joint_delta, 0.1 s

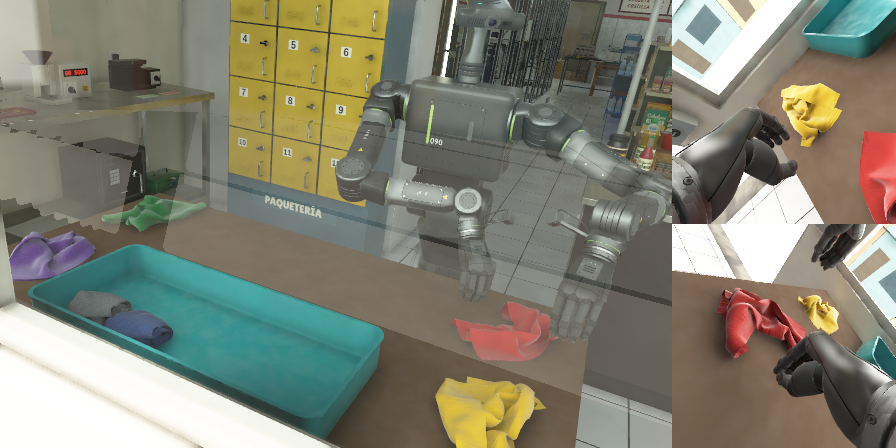R joints 60 -4 -92 93 25 -74 66, 358 195 845, 2 2 -100, 82 57 3, 0, tips 13 43 123, 22 51 126, 4 50 125, -13 51 121, -27 53 109. L joints 56 61 -52 85 69 -56 7, 563 390 944, 2 0 -100, -98 21 -2, 33, tips 15 -23 124, 21 -71 125, 4 -71 125, -12 -72 121, -28 -74 109. Torso joints 328. Base. Camera 1540 370 1463, -84 -40 -38, -46 88 9

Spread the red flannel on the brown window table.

R500498500498500500500500t500503499i500498499m500500499r500500500l500500500 L499501501498502501499500t500500500i500500500m500500500r500500500l500500500 B500500500
